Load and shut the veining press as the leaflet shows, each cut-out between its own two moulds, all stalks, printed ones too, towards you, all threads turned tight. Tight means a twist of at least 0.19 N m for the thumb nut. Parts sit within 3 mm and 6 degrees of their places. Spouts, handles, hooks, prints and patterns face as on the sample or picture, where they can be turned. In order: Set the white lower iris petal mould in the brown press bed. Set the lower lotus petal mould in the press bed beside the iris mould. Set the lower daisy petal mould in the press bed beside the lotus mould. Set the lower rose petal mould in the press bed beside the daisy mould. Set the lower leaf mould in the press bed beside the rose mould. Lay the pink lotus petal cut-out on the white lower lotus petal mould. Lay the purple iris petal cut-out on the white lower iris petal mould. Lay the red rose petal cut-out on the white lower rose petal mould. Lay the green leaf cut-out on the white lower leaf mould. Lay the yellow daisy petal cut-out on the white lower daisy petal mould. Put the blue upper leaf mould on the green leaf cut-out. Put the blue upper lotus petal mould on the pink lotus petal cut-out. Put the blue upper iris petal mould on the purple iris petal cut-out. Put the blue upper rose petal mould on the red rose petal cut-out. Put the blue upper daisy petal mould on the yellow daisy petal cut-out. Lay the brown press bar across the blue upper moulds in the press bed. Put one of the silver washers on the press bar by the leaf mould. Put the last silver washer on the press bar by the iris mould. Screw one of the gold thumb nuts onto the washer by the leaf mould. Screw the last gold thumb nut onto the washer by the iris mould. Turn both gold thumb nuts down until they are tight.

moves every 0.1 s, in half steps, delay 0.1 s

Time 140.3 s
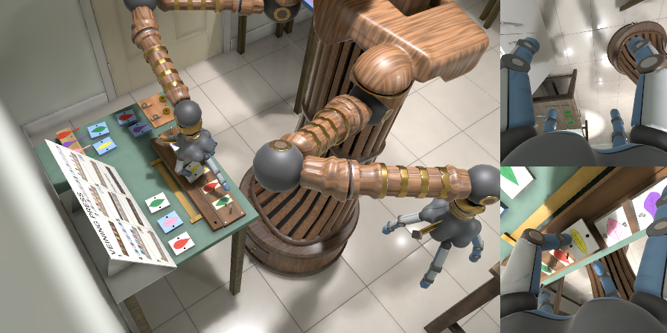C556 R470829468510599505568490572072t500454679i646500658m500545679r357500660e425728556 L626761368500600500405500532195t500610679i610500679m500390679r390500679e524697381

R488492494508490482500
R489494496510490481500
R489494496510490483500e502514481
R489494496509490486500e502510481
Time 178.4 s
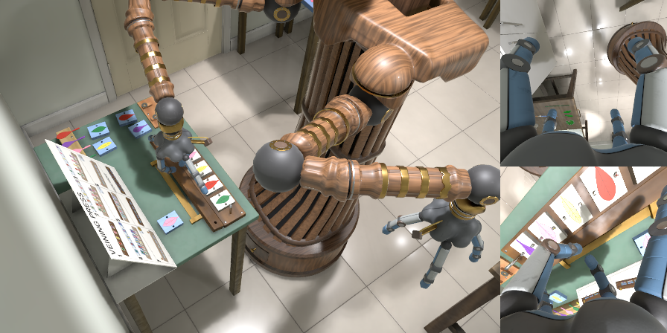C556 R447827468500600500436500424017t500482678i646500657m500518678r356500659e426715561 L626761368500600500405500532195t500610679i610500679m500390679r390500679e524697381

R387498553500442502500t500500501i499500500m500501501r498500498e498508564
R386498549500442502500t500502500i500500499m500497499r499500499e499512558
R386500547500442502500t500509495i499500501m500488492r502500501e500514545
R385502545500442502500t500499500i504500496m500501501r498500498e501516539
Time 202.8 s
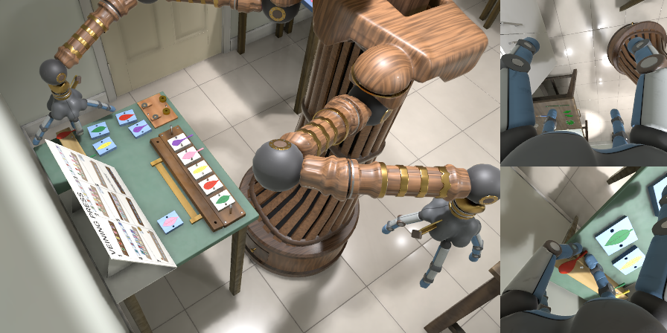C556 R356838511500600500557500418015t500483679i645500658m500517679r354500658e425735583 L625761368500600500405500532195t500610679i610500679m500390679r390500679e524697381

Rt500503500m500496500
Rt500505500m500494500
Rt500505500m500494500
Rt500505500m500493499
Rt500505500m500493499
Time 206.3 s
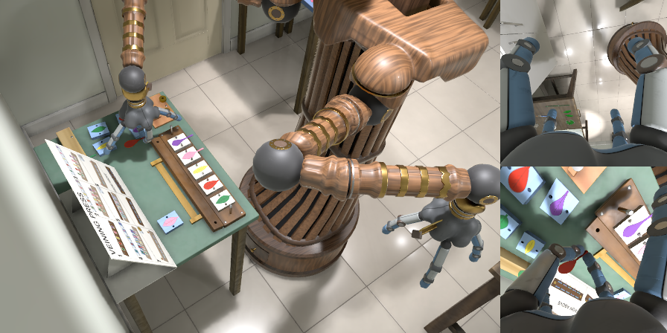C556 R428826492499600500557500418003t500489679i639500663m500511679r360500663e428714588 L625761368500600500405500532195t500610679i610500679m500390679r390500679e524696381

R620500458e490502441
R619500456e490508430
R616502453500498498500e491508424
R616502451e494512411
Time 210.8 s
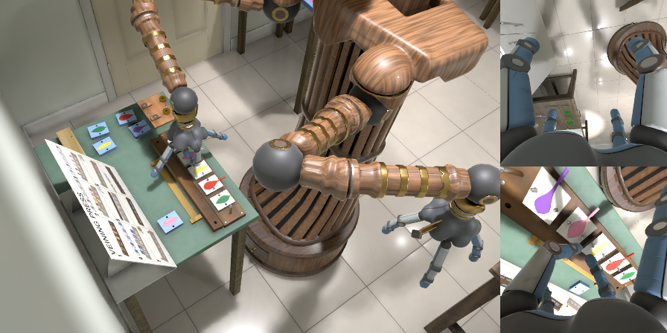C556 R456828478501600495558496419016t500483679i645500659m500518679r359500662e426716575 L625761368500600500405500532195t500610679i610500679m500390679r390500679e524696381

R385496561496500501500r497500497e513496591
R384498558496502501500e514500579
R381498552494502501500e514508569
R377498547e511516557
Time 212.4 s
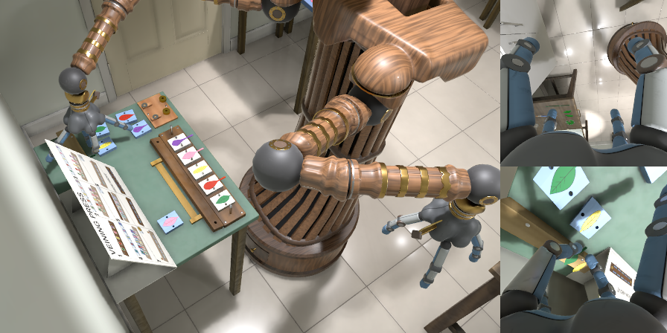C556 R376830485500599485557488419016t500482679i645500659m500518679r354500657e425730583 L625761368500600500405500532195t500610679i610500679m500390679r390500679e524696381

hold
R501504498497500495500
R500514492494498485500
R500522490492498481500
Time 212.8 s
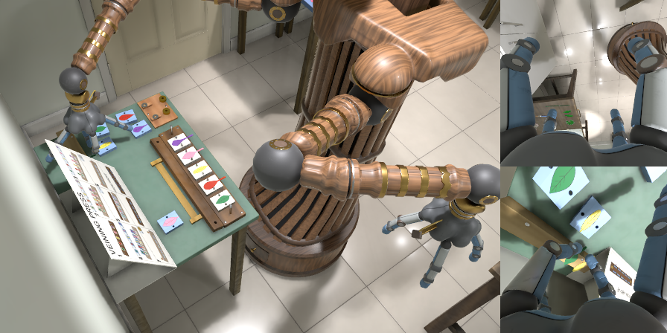C556 R377831485503599484557485419016t500483679i645500659m500518679r354500657e425733582 L626761368500600500405500532195t500610679i610500679m500390679r390500679e524696381

R502526489492500483500
R503526493495500489500
R501518498
R502510500
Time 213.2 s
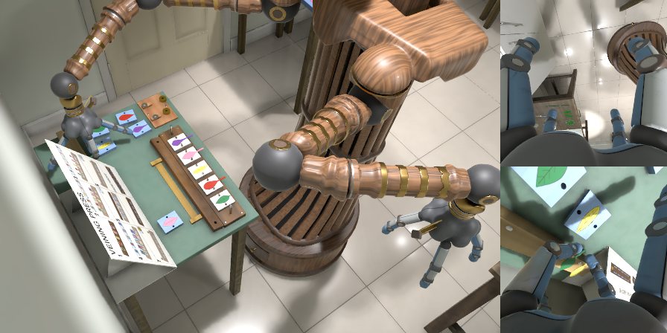C556 R377837482514597480555475420016t500483679i645500659m500518679r354500657e425741579 L625761368500600500405500532195t500610679i610500679m500390679r390500679e524696381

hold
hold
R500498502
hold
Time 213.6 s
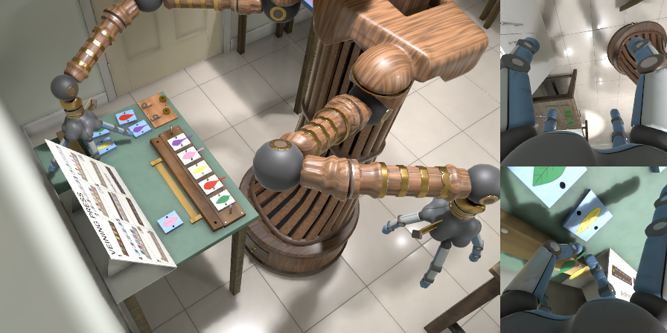C556 R377838482514597480555475420016t500482679i645500659m500518679r354500657e425741579 L625761368500600500405500532195t500610679i610500679m500390679r390500679e524696381

hold
Rt500503500m500496500
Rt500506500m500494500
Rm500493499
Rt500506500m500493499
Rt500506499m500494499
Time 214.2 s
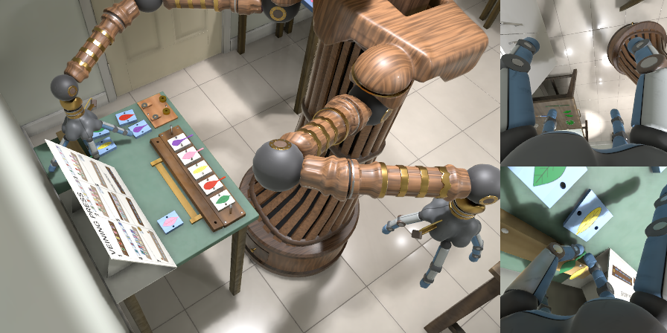C556 R377838482514597480555475420005t500488679i645500659m500512679r354500657e425741579 L625761368500600500405500532195t500610679i610500679m500390679r390500679e524696381

Rt500502498m500497498r501500501
R500496502i499500501r503500503
R500488502i498500501m500497497r505500504e498494490
R502476501t500502499i498500502e499488496
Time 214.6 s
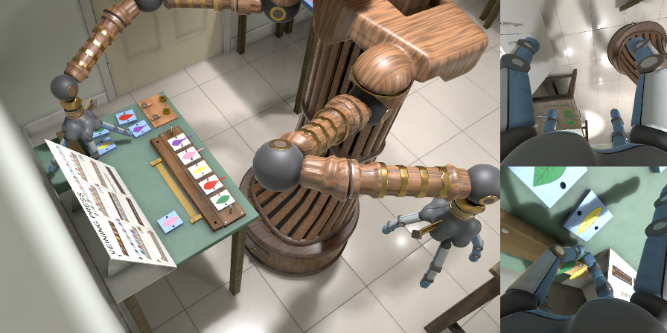C556 R377837482514597480555475420003t500489679i644500659m500511679r355500659e425740579 L625761368500600500405500532195t500610679i610500679m500390679r390500679e524696381

R502472501e499484496
R502476501i497500503r502500502e499490494
R502486501i499500501
R502494501
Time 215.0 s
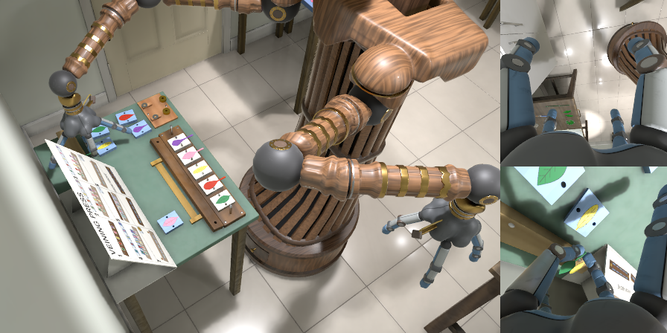C556 R377832482514597480555476420003t500489679i642500661m500511679r359500662e425737580 L625761368500600500405500532195t500610679i610500679m500390679r390500679e524697381

hold
hold
R503494524
R509488549
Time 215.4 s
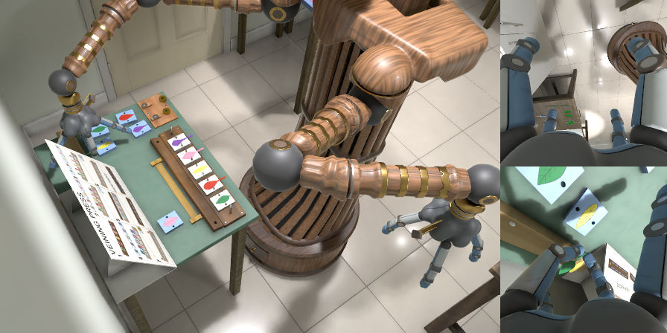C556 R377832483514597480555475420003t500489679i642500661m500511679r361500663e425737582 L625761368500600500405500532195t500610679i610500679m500390679r390500679e524697381

R528482576e513482573
R553478586e519474590
R584478571e525470591
R611484544500498498500e522476571
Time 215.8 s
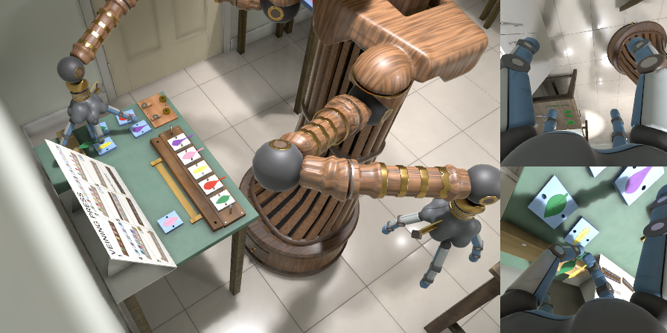C556 R385828498513597480555476420003t500489679i642500661m500511679r361500663e430731601 L625761368500600500405500532195t500610679i610500679m500390679r390500679e524696381

R624488511e516476543
R628492485501498498500e508476519
R628496466e498482492
R623496453e492486475
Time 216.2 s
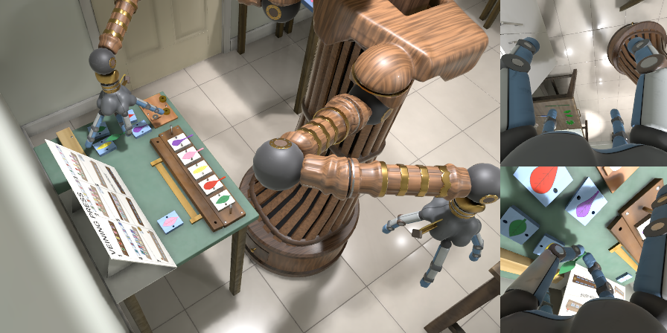C556 R411827499513597480556476420003t500489679i642500661m500511679r361500663e432725608 L625761368500600500405500532195t500610679i610500679m500390679r390500679e524697381

R618496444e484492458
R618498440e482498447
R615498437500498498500e479498437
R615502437e481506424
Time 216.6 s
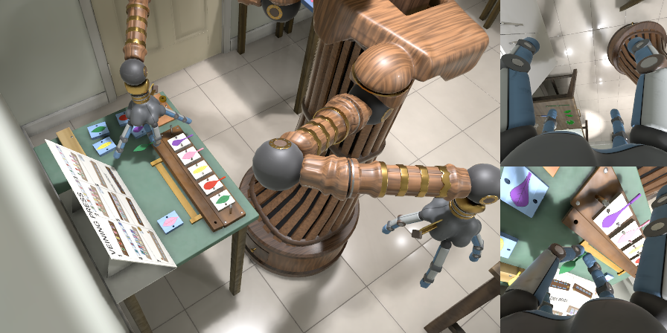C556 R437826487513597480556476421003t500489679i642500661m500511679r361500663e429722597 L625761368500600500405500532195t500610679i610500679m500390679r390500679e524697381

R612498433e481504416
R609500432e483510408
R607500432e485508401
R609504432e490518394
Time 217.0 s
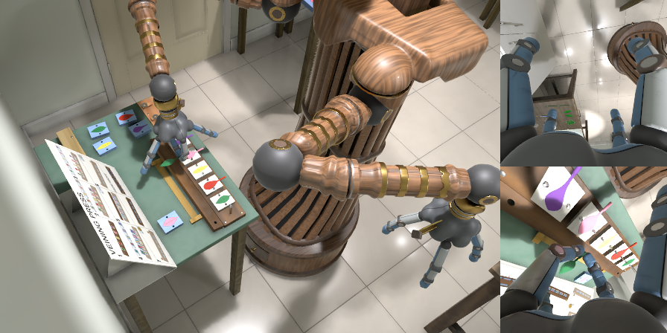C556 R460826472514597481556476421003t500489679i642500661m500511679r361500663e425723577 L625761368500600500405500532195t500610679i610500679m500390679r390500679e524697381

R610504434e495520390
R610506434500498498500e501522387
R609506438e507524388
R604510445e515526388
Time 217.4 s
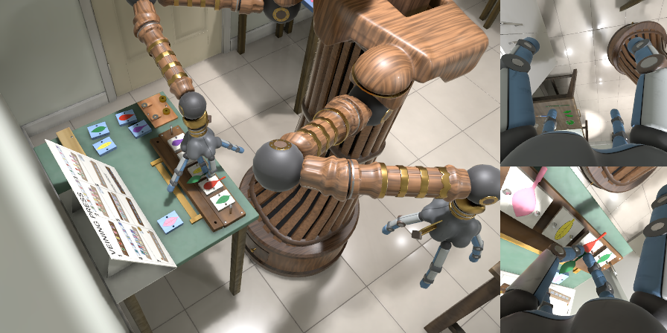C556 R484828456515597481556476421003t500489679i642500661m500511679r361500663e425727552 L625761367500600500405500532195t500610679i610500679m500390679r390500679e524696381

R589516457
R569518470
R542520486
R518516496
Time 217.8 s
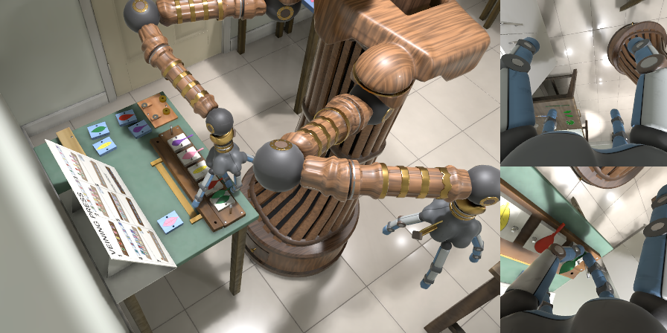C556 R502832447515597481557476421003t500489679i642500661m500511679r361500663e428732536 L626761367500600500405500532195t500610679i610500679m500390679r390500679e524696381

hold
R500502502
hold
hold
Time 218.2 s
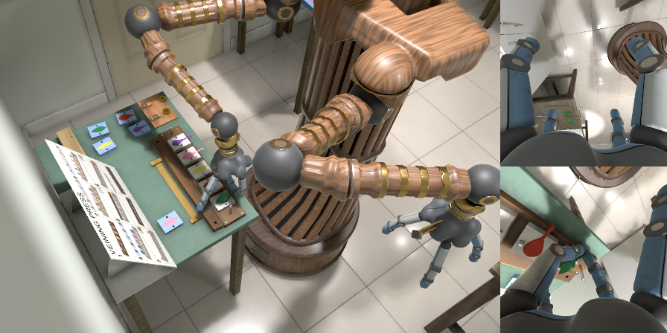C556 R503834447515597481557476421003t500489679i642500661m500511679r361500663e428734536 L625761368500600500405500532195t500610679i610500679m500390679r390500679e524696381

R501502504
R499508504
R500512502
R500512502
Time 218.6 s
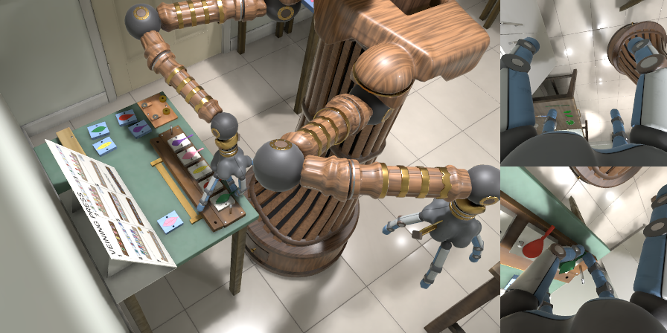C556 R503835447515597481557476421003t500489679i642500661m500511679r361500663e428735536 L626761367500600500405500532195t500610679i610500679m500390679r390500679e524696381

R501510504
R501506504
hold
R500500502
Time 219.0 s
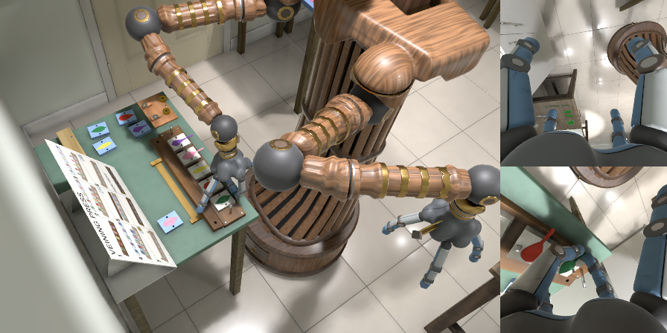C556 R503837447515597481557476421003t500489679i642500661m500511679r361500663e428736536 L625761367500600500405500532195t500610679i610500679m500390679r390500679e524696381

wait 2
Rm500499499
Rt500501500m500499500
Rt500499500m500501500
Rt500498500m500501500
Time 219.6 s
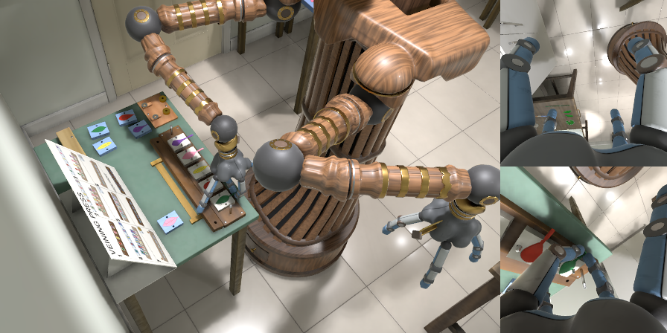C556 R503837447515597481557476421004t500488679i642500661m500512679r361500663e428736536 L625761367500600500405500532195t500610679i610500679m500390679r390500679e524696381

Rt500498500m500502500
Rt500497500m500503500
Rt500496500i501500499m500504500r498500498
Ri503500498r496500496
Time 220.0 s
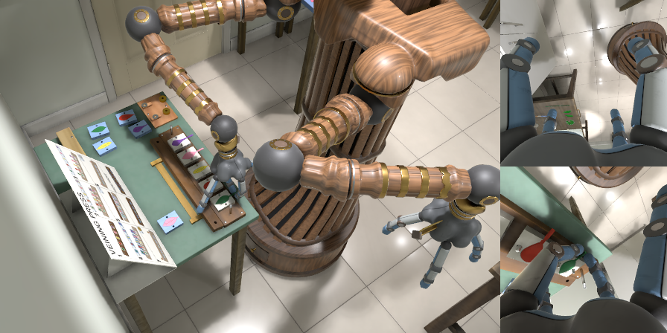C556 R503837447515597481557476421010t500485679i642500661m500515679r360500663e428736536 L625761367500600500405500532195t500610679i610500679m500390679r390500679e524696381

Ri503500497r495500495
Ri503500497r495500496
R500496502m500501500
R501480504
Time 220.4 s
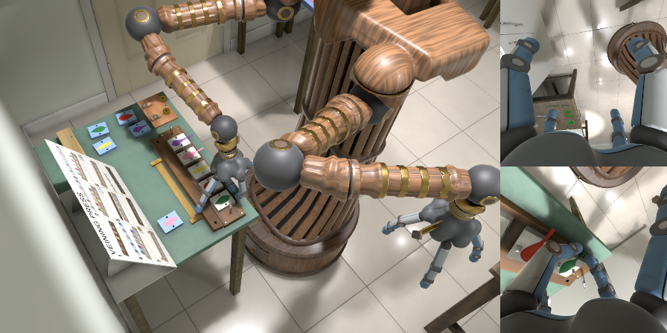C556 R503837447515597481557476421014t500483679i645500658m500517679r354500658e428736536 L625761367500600500405500532195t500610679i610500679m500390679r390500679e524696381

R495462505502508501500i501500499
R469450517509536504500e496456509 Le493504504
R439448528516564509500e496448517
R421458541520582508500e496454526
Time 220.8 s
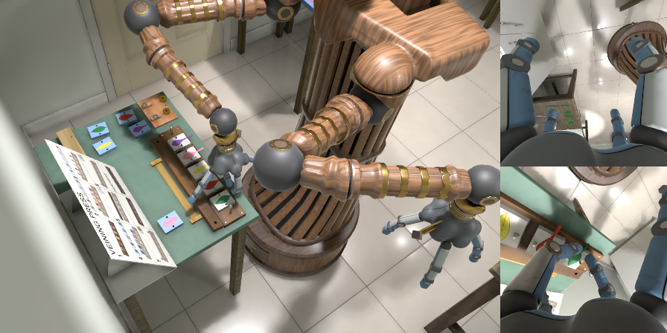C556 R496827450507598484535483408015t500483679i646500657m500517679r354500658e428728538 L626761367500600500405500532195t500610679i610500679m500390679r390500679e524696381

R413472549524590505500e494466534
R408480554527594500500e493478541
R406486556528596496500e492484547
R405488559527596492500e490490562
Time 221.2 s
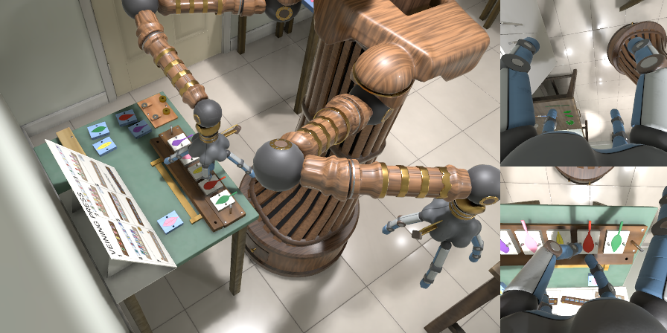C556 R476823462502600501466501406015t500483679i646500657m500517679r354500658e426722548 L625761367500600500405500532195t500610679i610500679m500390679r390500679e524696381

R405492561524594488500e491500570
R405492561521594483500e492510582
R404494563516594480500e495514595
R404496563512592479500e500520605
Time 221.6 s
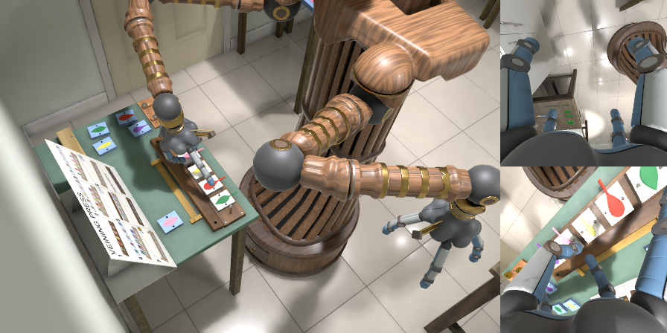C556 R455821475519598509414521453015t500483679i646500657m500517679r354500658e424722567 L625761367500600500405500532195t500610679i610500679m500390679r390500679e524696381

R406498563509592475500e506524605
R405498561504594474500e512528612
R407500558499594476500e519536617 Le495504503
R408500556493592477500e528538621
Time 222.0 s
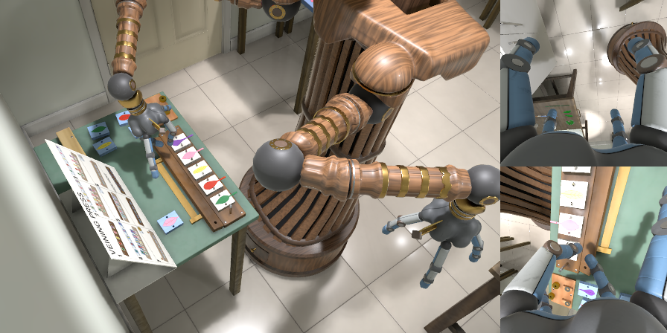C556 R435820487539592491411540520015t500483679i646500657m500517679r354500658e427728593 L625761367500600500405500532195t500610679i610500679m500390679r390500679e524695380

R410504554488592476500e536540619
R408500548485594479500
R409504542484588483500
R396504528488558491500
